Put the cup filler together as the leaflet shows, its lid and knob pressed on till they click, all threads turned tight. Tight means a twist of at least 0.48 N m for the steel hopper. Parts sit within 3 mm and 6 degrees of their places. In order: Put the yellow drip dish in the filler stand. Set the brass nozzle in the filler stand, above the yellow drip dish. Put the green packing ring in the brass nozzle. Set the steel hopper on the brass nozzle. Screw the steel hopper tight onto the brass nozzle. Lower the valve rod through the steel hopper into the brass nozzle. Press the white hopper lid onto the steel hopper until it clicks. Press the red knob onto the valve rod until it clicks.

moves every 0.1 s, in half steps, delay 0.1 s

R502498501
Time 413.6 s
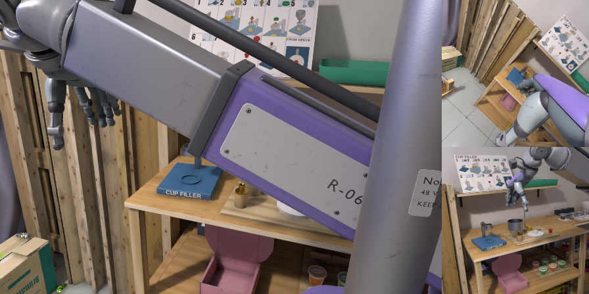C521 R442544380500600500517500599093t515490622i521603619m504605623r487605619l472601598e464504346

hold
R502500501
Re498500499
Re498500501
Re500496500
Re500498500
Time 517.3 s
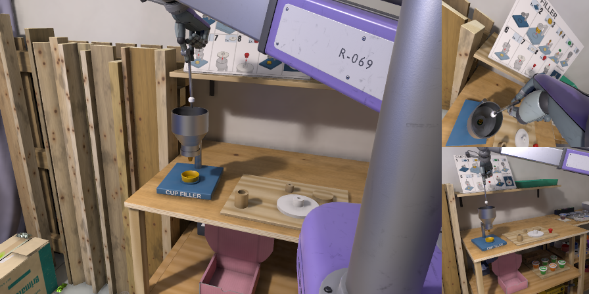C521 R478525483500600500557500582000t516542623i516560622m507533574r492529566l483531559e481480439

R494560490
R496570493
R499572496
R501568496
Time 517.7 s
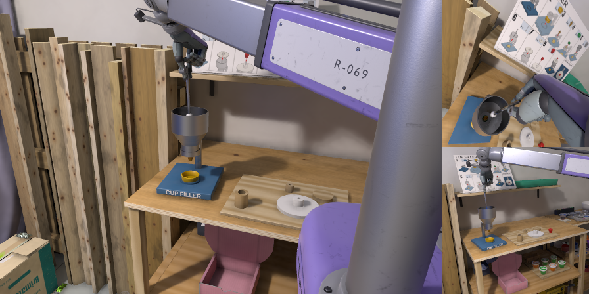C521 R477538482500600500557500582000t516542623i516560622m507533574r492529566l483531559e480490438

R503560497
R502544499
R502530499
R504522501
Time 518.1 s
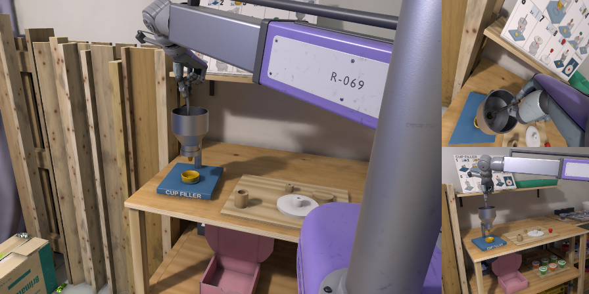C521 R477549482500600500557500582000t516542623i516560622m507533574r492529566l483531559e481501437

R507520504
R509516506
R509512506
R505506503
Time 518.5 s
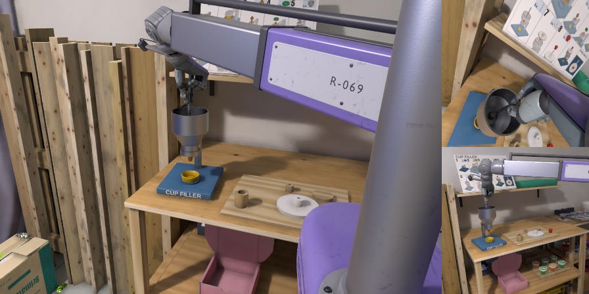C521 R478554483500600500557500582000t516542623i516560622m507533574r492529566l483531559e481505438

hold
R502498499
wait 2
Rt499505498i500497499m500500499r500500499
R502498499500498500500t500499500i500499500m500500501r500499500l500499500
Ri500501500m500499500r499500500l499500500
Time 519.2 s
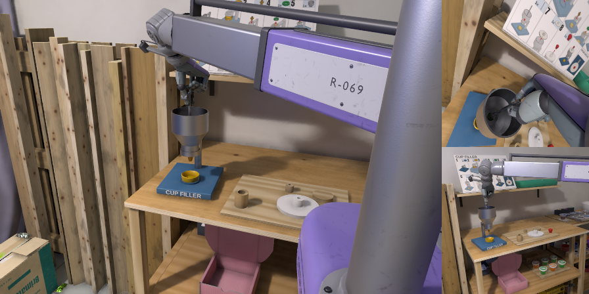C521 R478555483500600500557500582000t516541623i516560622m507533574r492529566l483531559e482506439

Rm500499500r500501500l500501500
Rt500500499i500501500m500500499r500501500l501501500
R501496498t500499499i500502500l501500500
R502484499500502500500t500495500i499505501m500500501l500500501
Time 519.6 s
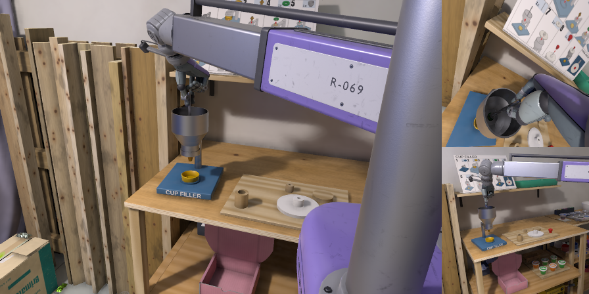C521 R478555484500600500556500583000t516540623i516561622m507533574r492529567l483531559e482506439

R502470499t499489500i499508501m500500505r500500505l500500502
R502448499t499487500i499510501m500502508r499501507l500499506
R501432498i499506500m500500507r499501507l500500505
R502438499i500502500m500501505r499502506l499501507
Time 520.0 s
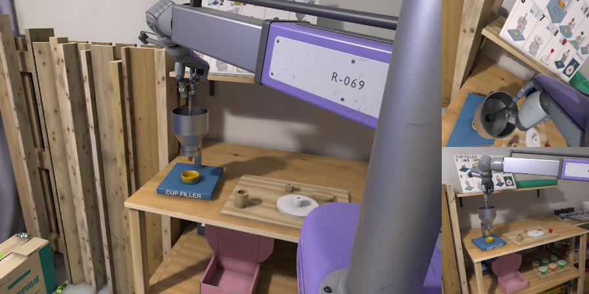C521 R478547484500600500557500582008t515529622i515570623m507534580r492530572l483531562e482502439

R502456499t500499500i500499500m499501504r500501503l500501504
R502478499i500498500r500501503l500501506
Rm500501503l500501504
Rm500501502
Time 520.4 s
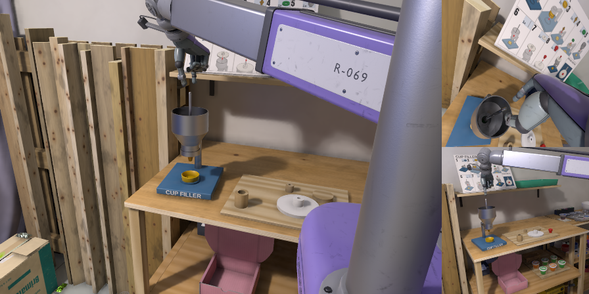C521 R478540484500600500557500582011t515526622i515570623m506535585r492531577l482532569e482494439

Rm500501502
Rm500501501
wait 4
Rt500499500i500502500m500501501
Rt500491501i501510500m499506511
Rt500479502i502522499m498525528
Rt500470500i505529497m498545534
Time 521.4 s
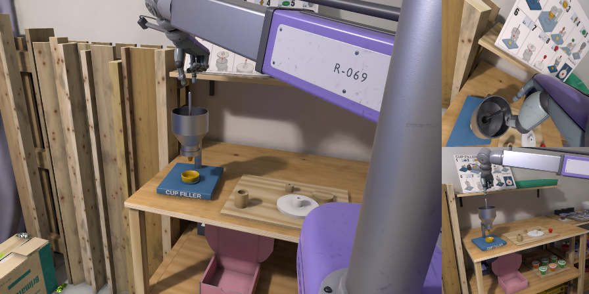C521 R478540484500600500557500582015t515525623i515572623m506537589r491532578l482532570e482494439

Rt500472498i508525496m500555524
Rm502546510
Rm502528501
hold
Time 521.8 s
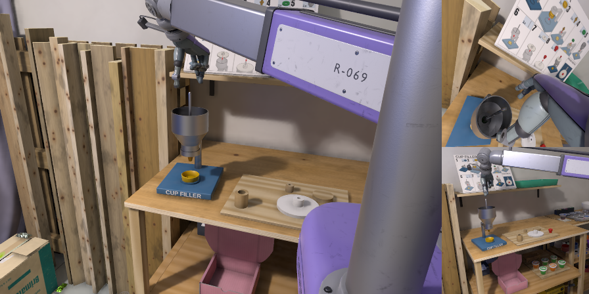C521 R478540484500600500557500582090t515493622i522602620m505593624r491532578l482532570e482494439

Rt500499500
R507502498t500505500i500497501m500496500
R516508494500502500500t500508500i500494502m500492500
R533522486500506500500t500511500i500491503m500489500
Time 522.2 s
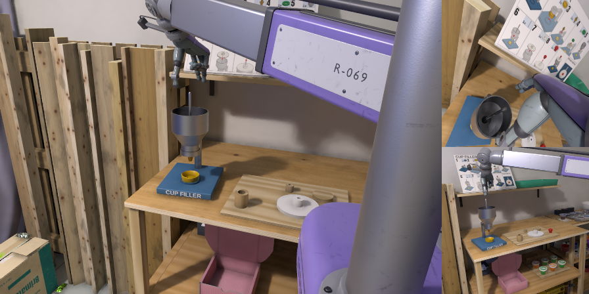C521 R479540483500600500557500582093t515493622i524602620m506603623r491532578l482532570e483495439

R554538477500512500500t500511500i500490503m500489500
R572550471500516500500t500511500i500489502m500489500
R583560468500518500500t500511500i500489501m500489500
R585562466500518500500t500509500i500489501m500489500
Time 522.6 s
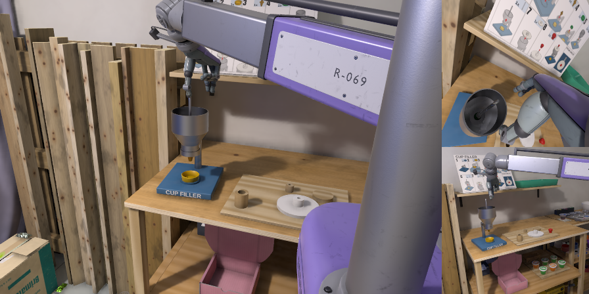C521 R488548480500600500563500578072t515505622i524592622m506591623r491532578l482532570e489501436

R586564464500520500500t500507500i500489500m500489500
R586564464500520500500t500505500i500495500m500495500
R588566465498520499500t500505500i500498500m500496500
R587562467498518499500t500501500
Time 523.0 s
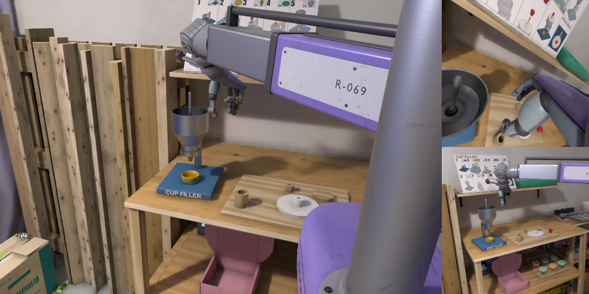C521 R506561473500600500573500568049t515514622i524579623m506578623r491532578l482532570e503513430

R588564465500518500500t500506499i500493500m500493499r500499498l501500499
R588564465501520498500t500497500i500499500m500499500r500499500l500500501
R586562464501520498500t499500500i500499500m500501500
R585562466500520500500t499500500
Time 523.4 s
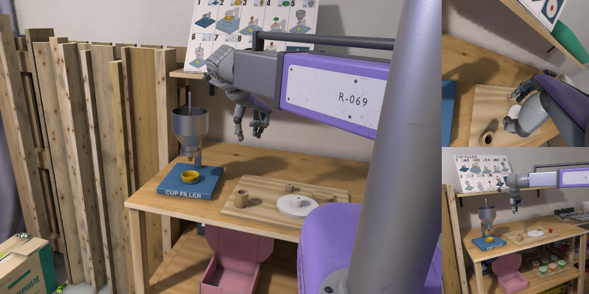C521 R524575466499600500581500558041t515519622i524575623m506574623r492531577l482532570e516524425

R588564465498520499500t500502500
R588564465498518499500
R588564465501518498500
R580562469501518498500
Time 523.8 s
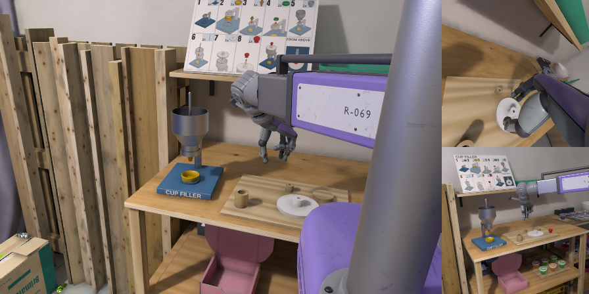C521 R544591458499600500589501545043t515518622i524577623m506576623r492531578l481532571e533538419

R573560471500518500500
R555550479500512500500
R528538487
R510524494498502499500
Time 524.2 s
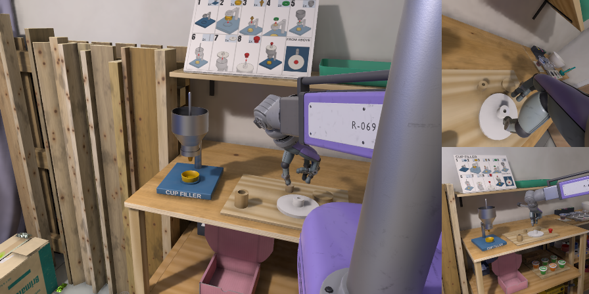C521 R556601453499600500593500536043t515519622i524577623m506576623r492531578l481532571e541546417

hold
hold
hold
hold
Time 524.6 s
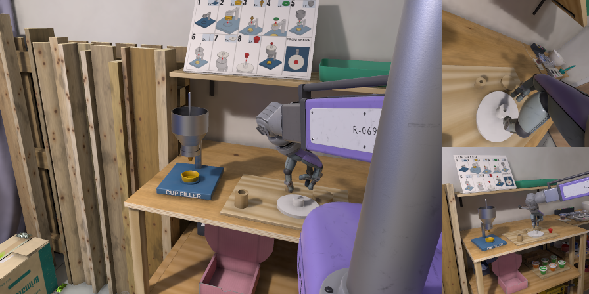C521 R557605453500600499594501535043t515519622i524577623m506576623r492531578l481532571e542548417

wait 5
R502500501
hold
hold
hold
R501512498i500497500m500499500r500500499
R502526501t500505499i500495499m500497499r500500498l501500499
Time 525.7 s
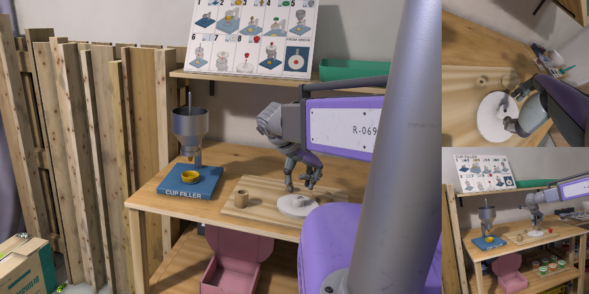C521 R557605453500600499594501535043t515519622i524577623m506576623r492531578l481532571e541549417

R502538501t500501500i500498500m500498500r500501500l501500500
R502542499502500501500t500502500i500498500
R501538498t500505500i500497500m500497500r500500498l501500499
R501530498t500502500i500498500r499500500l500500501
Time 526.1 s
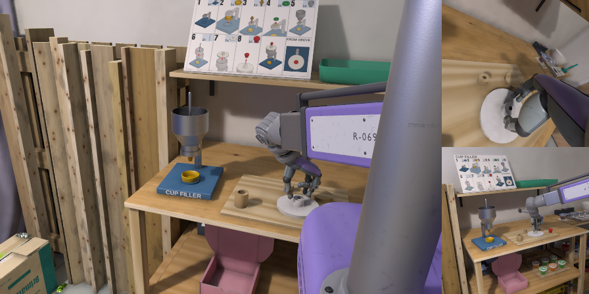C521 R557612453500600500594500535039t515521622i524574623m506574623r492532578l482532570e541554417

R502516501t500504500i500495500m500495500
R502504499t500503500i500496500m500495500
Ri500495500m500495500
Rt500503500i500495500m500495500r500500499l501501500
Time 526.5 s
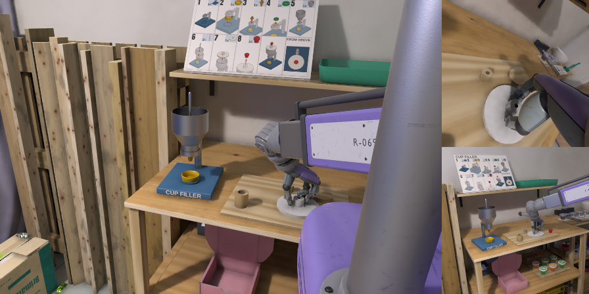C521 R557616453500600500594500535030t515525622i524569623m506570623r491532579l481532571e541558417

Rt500503500i500495500m500495500
Rt500499500i500494499m501500500
Rt500503499i500498499m500499499
Rt501509497i499497499m500497498r501499497l501500498
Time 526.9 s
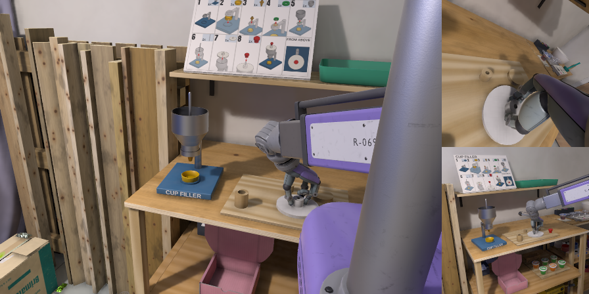C521 R557616453500600500594500535026t515524622i524564623m507566623r491532578l482532570e541558417

Rt501515496i499496499m499494498r501499496l502499496
Rt501511497m500495498r500499496
Rr500499496l502499496
Rt501509498i499494499r500499496l501499496
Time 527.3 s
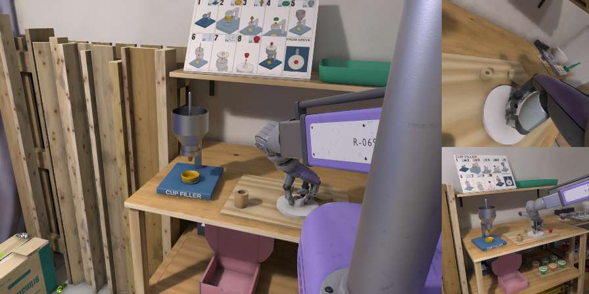C521 R557616453500600500594500535023t515527621i524565623m506566622r492531575l483531566e541558417

Rr500499496l501499496
R502492499t501510498r500499496l501499496
R502482499t501511497r500499496l501500496
R493462504r500499496
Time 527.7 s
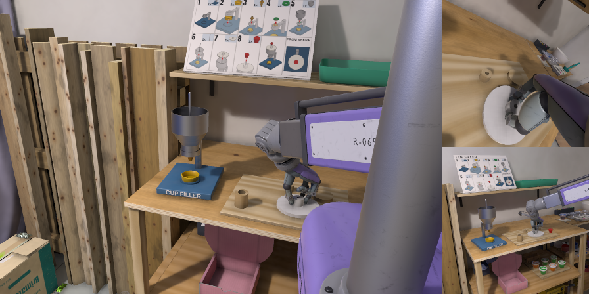C521 R557615453500600500594500535023t515527622i524564623m507566622r492529571l483530561e541558417

R479442511500498500500m499494499r500499496l500500498
R464426520500496500500r500499496l500500498
R452416525500496500500
R447412530500496500500r500500497l500501499
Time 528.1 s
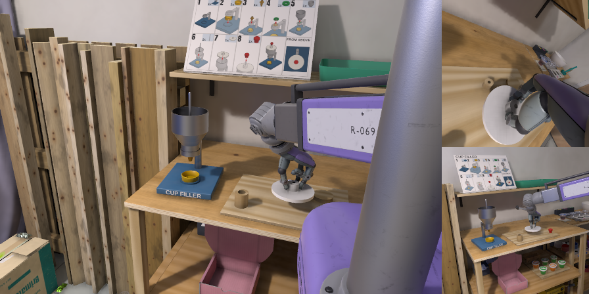C521 R552603456500600500593500537023t515527622i524564623m506566623r492528567l483530558e538549419

R444410531500494500500
R443410531500494500500
R443410529500494500500r500501497
R445412529500494500500
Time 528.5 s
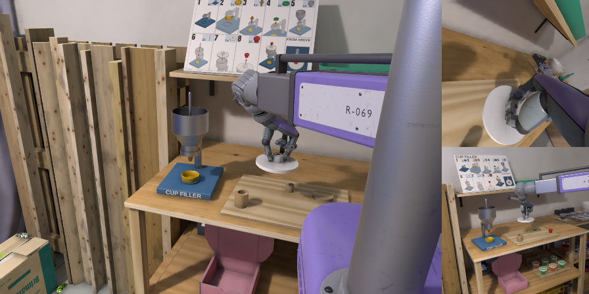C521 R540585462500600500592500540023t515527622i524564623m506566623r492528565l483531557e528534425

R444410531500494500500
R444412531502494501500
R443412529502492501500
R439414528500490500500
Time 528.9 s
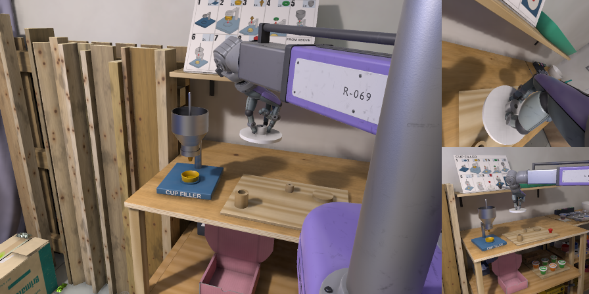C521 R528566469500600500590500544023t515527622i524564623m506566623r492529564l483531557e518519431

R437416527500486500500
R431420528500482500500
R428426525501476502500
R422432523501472502500
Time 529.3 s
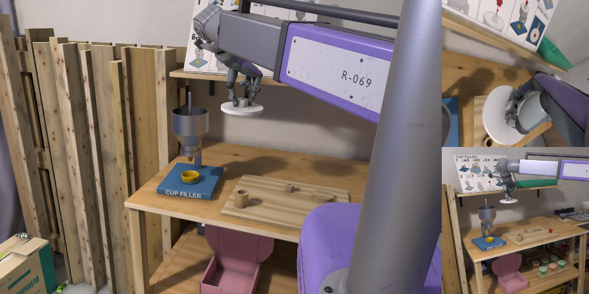C521 R514550475501600500585500553023t515527622i524564623m506566623r492529564l483531557e507504435

R414438521500470500500
R408450522500474500500
R401462524502480501500
R405480525501488502500
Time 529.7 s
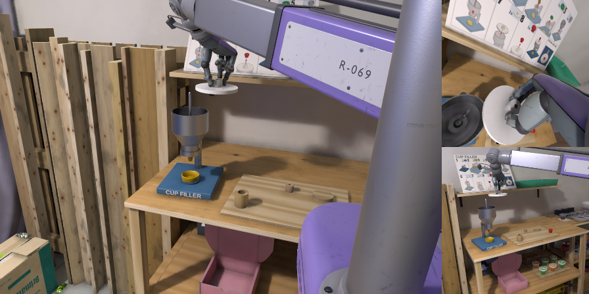C521 R495538480501600500573500569023t515527622i524564623m506566623r492529564l483531557e494493437

R412492523
R434504516
R467516508
R491518502
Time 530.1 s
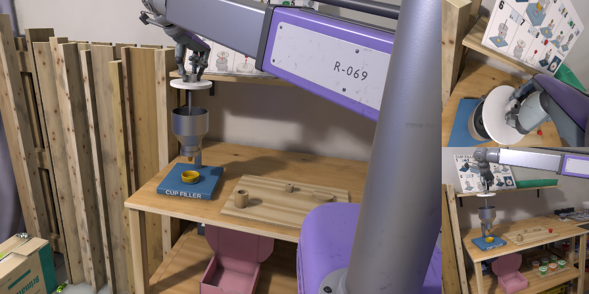C521 R479538484500600500570500571023t515527622i524564623m506566623r492529564l483531557e479491442

hold
hold
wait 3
Rt500511497m501494497
hold
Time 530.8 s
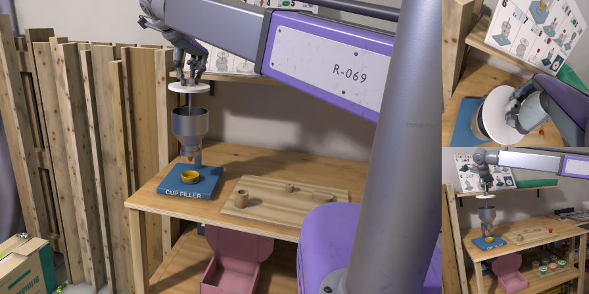C521 R478540484500600500570500571023t515527622i524564623m506566623r492529564l483531557e478494442

hold
hold
R502502501499500498500
R501508502499500496500
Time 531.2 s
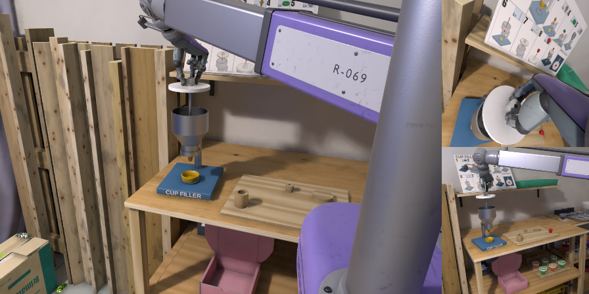C521 R478540484500600500570500571023t515527622i524564623m507566622r492529564l483531557e478493442

R501510502499500496500
R502512501
R502514501
R502518499
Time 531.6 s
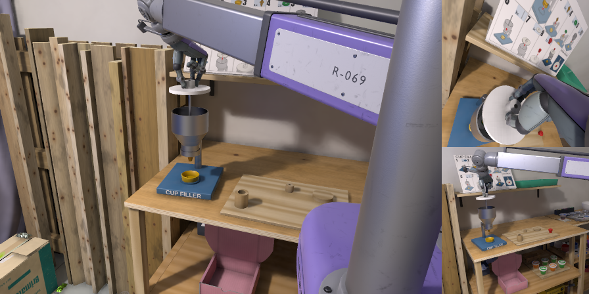C521 R478542485502600499570499571023t515527622i524564623m507566622r492529564l483531557e476496444

R502526499
R503536497
R501542496
R501544496
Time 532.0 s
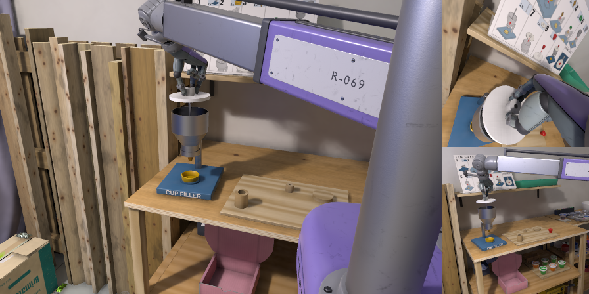C521 R478548485502600499570499571023t515527622i524564623m507566622r492529564l483531557e477501444

R501536498
R502522499
R502516499
R502512499
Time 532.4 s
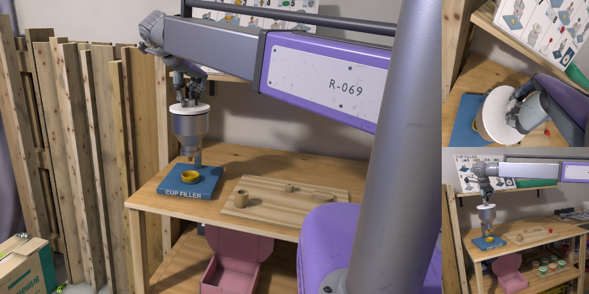C521 R478556485502600499570499571023t515527622i524564623m507566622r492529564l483531557e477509443

hold
R501500498t502511497m499494498
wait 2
R502504499
R502512499
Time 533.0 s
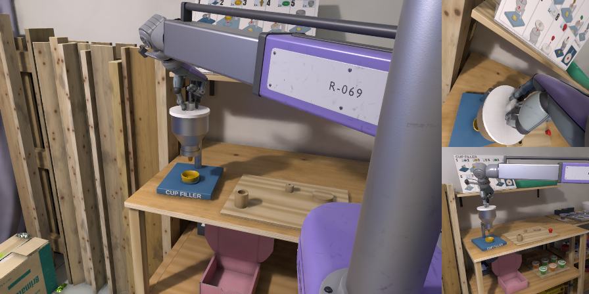C521 R478558485502600499570499571023t514527621i524564623m506566623r492529564l483531557e477509443

R502518499
R502524499
R502530501
R502534501
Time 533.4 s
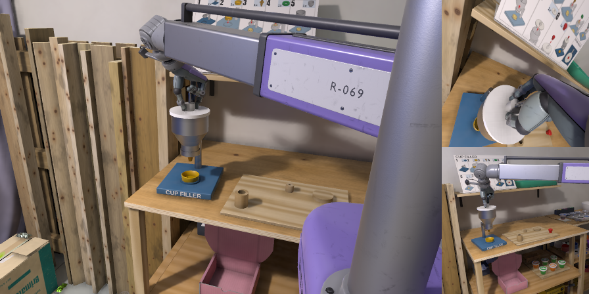C521 R478558485502600500570499571023t515527621i524565623m506566622r492529564l483531557e477510443

R502534501499500498500
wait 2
R502522501
R502512501
R502500501
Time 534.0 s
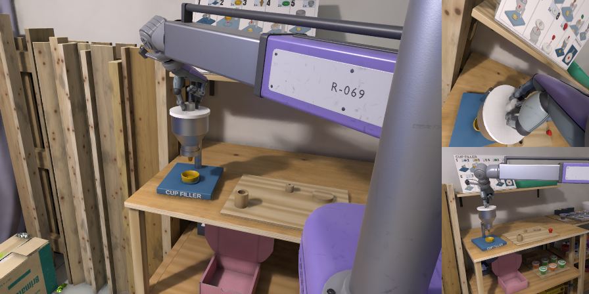C521 R478558485502600500570499571023t515527620i524564623m506566622r492529564l483531557e476510444

R502492501
R502490499
hold
hold
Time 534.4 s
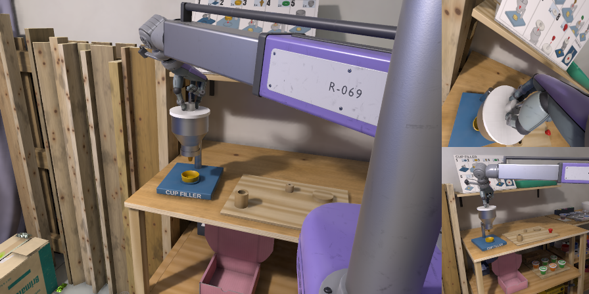C521 R478558485503600499570499571023t514527621i524564623m506566623r492529564l483531557e476509443

R502496499t501508498i499496499m500495499r500500499
R502498499t500503500i500499500m500499500
Rt500499500i500501500m500501500r499500500l499500500
R502496499r499500500l499500500
R502486499i500501500m500501500r500500499l501500500
R502468499t500499500i500501500m500501500r501500500l501500500
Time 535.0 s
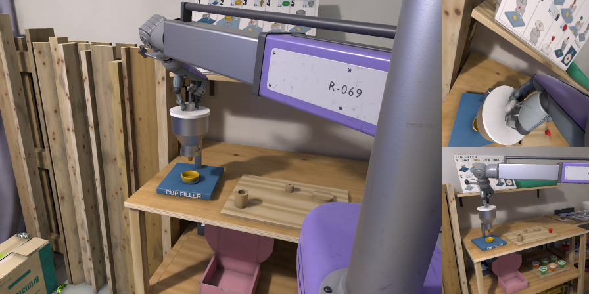C521 R478557485503600499570499571026t514525622i524565623m506567623r492529564l482531556e477509443

R502442499t500497500i500503500m500503500
R508428494500502500500t500493500i500509500m500507500r500500503l500500502
R534438472500506500500t501492500i500511500m500509500r499499506l500500508
R563464448500510500500t501495500r499501509l500500510
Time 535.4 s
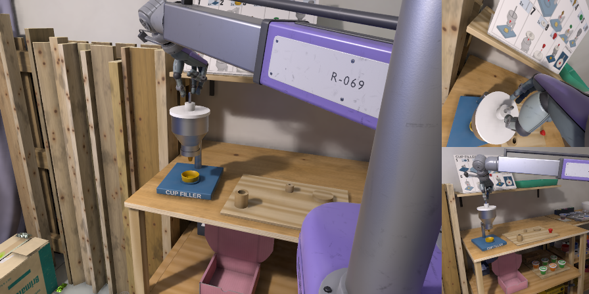C521 R479546484503600499571499571036t514521622i524571623m506572623r493529565l482531557e477501443

R584494437500514500500
R595516438500520500500r500501505l500501506
R599534445500524500500r500501503l500502505
R599544453500528500500r500501503l500501503
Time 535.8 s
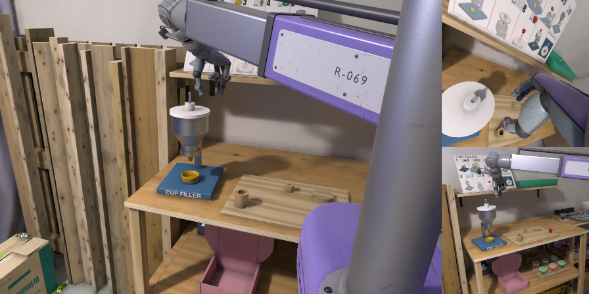C521 R497546472502600499578499562045t515517622i524577623m506577623r492530575l482531567e490499433

R600552458500530500500r499501502l500501502
R599554462500530500500r499501502l500500502
R599556462498532499500
R598556463498532499500
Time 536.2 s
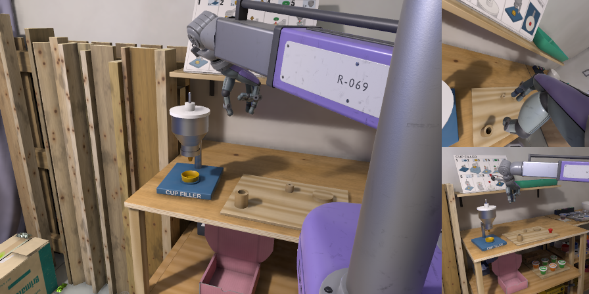C521 R519558463501600499591499542045t515517622i524577623m506577623r491531578l482532570e509510427

R596558463500532500500
R596558463500534500500
R596558463501534498500
R596558463501536498500
